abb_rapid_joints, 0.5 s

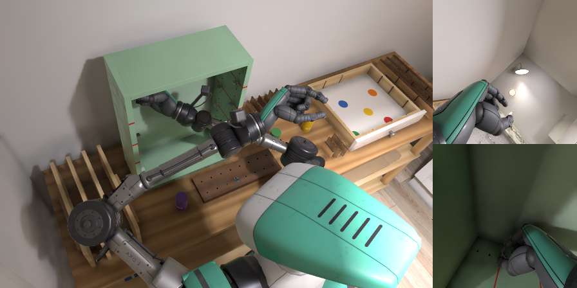R joints 80 14 -65 80 141 9 32, 646 159 397, 4 90 43, 100 -1 -7, 2, tips 15 34 125, 16 58 126, 7 44 68, -10 41 61, -22 40 55. L joints 114 33 -68 120 103 -3 91, 282 -159 574, -63 -77 11, -76 58 -30, 9, tips 15 -30 124, 15 -65 125, 7 -43 74, -10 -40 66, -22 -39 59. Torso joints 191. Base. Camera -32 327 1126, 47 -34 -81, -46 -88 10
T_ROB_R: MoveAbsJ [80.4,14.1,-64.6,79.8,140.8,9.4,32.0], vmax, fine, tool0;
T_ROB_R: g_MoveTo 1.6;
T_ROB_R: Set_thumb [15.3,34.3,124.5];
T_ROB_R: Set_index [15.8,57.7,126.1];
T_ROB_R: Set_middle [6.7,44.0,68.3];
T_ROB_R: Set_ring [-9.6,41.0,60.9];
T_ROB_R: Set_little [-21.6,39.7,55.4];
T_ROB_L: MoveAbsJ [113.6,32.6,-68.4,119.7,103.4,-2.9,90.8], vmax, fine, tool0;
T_ROB_L: g_MoveTo 9.1;
T_ROB_L: Set_thumb [15.0,-29.6,123.9];
T_ROB_L: Set_index [15.1,-64.5,125.2];
T_ROB_L: Set_middle [6.7,-43.0,74.1];
T_ROB_L: Set_ring [-9.7,-40.4,65.6];
T_ROB_L: Set_little [-21.5,-39.1,59.3];
Set_torso [191.5];
Set_base [0.0,0.0,0.0];

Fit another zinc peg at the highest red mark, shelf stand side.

T_ROB_R: MoveAbsJ [78.8,12.6,-62.4,78.7,138.6,8.4,31.7], vmax, fine, tool0;
T_ROB_R: g_MoveTo 0.0;
T_ROB_R: Set_thumb [15.7,39.5,123.1];
T_ROB_R: Set_index [16.7,52.0,124.4];
T_ROB_R: Set_middle [6.7,43.9,68.1];
T_ROB_R: Set_ring [-9.6,41.1,60.9];
T_ROB_R: Set_little [-21.2,39.9,56.2];
T_ROB_L: MoveAbsJ [113.7,32.6,-68.5,119.6,103.4,-2.8,90.9], vmax, fine, tool0;
T_ROB_L: g_MoveTo 9.3;
T_ROB_L: Set_thumb [14.9,-29.4,123.9];
T_ROB_L: Set_index [14.9,-64.4,125.1];
T_ROB_L: Set_middle [6.6,-43.0,74.3];
T_ROB_L: Set_ring [-9.9,-40.9,65.1];
T_ROB_L: Set_little [-21.3,-39.1,59.3];
Set_base [0.1,0.0,0.0];
